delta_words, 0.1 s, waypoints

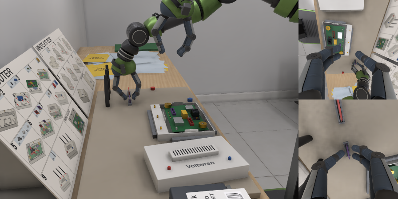R -82 387 996, 14 99 1, 99 -14 3, 17, tips 0 -18 145, 12 17 147, -12 17 146. L 60 164 775, -12 99 -1, -99 -12 -10, 36, tips 0 27 145, 12 -26 147, -12 -26 147. Base. Camera 435, -1 38 93, 100 1 0

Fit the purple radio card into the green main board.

R down 2 tipaway 0 open 1t500500500i500500500m500500500 L right 0 tipaway 0 open 1t500500500i500499500m500500500 B500500500
